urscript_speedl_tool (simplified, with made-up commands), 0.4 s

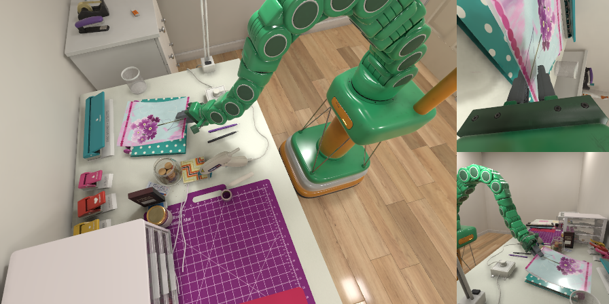R -230 726 526, -83 50 23, -49 -86 13, 20. Camera 786, -4 89 45, 100 5 0

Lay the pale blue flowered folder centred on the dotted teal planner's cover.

speedl(in_tool([0.000, -0.031, -0.062, 0.17, 0.00, 0.00]), a=5)
rq_move(201)
